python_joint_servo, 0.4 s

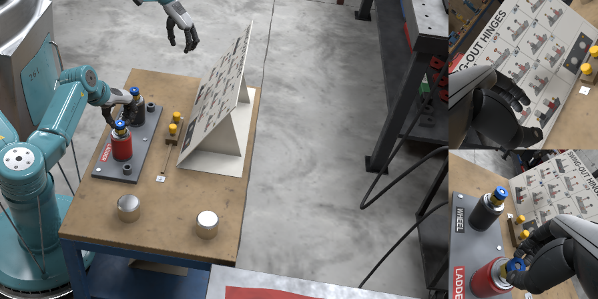R joints 83 46 -82 137 56 -69 46, 371 -72 145, 0 0 -100, 67 74 0, 19, tips 16 29 124, 22 64 126, 4 63 125. L joints 128 67 -122 122 78 -49 34, 472 257 194, 0 1 -100, -91 42 0, 38, tips 15 -21 125, 21 -73 126, 4 -73 125. Torso joints 327. Base. Camera 729 -1095 1123, -4 71 -71, 99 14 8
right.servo_j([1.443, 0.800, -1.426, 2.395, 0.986, -1.204, 0.800])
right.gripper.move(0.019)
right.move_thumb(0.016, 0.029, 0.124)
right.move_index(0.022, 0.064, 0.126)
right.move_middle(0.004, 0.063, 0.125)
left.servo_j([2.234, 1.171, -2.136, 2.124, 1.370, -0.863, 0.599])
left.gripper.move(0.038)
left.move_thumb(0.015, -0.021, 0.125)
left.move_index(0.021, -0.073, 0.126)
left.move_middle(0.004, -0.073, 0.125)
torso.move(0.327)
base.move(0.000, 0.000, 0.000)

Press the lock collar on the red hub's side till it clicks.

right.servo_j([1.448, 0.797, -1.421, 2.397, 0.991, -1.213, 0.811])
right.gripper.move(0.024)
right.move_thumb(0.016, 0.027, 0.125)
right.move_index(0.022, 0.066, 0.126)
right.move_middle(0.004, 0.065, 0.125)
left.servo_j([2.233, 1.171, -2.136, 2.124, 1.369, -0.862, 0.599])
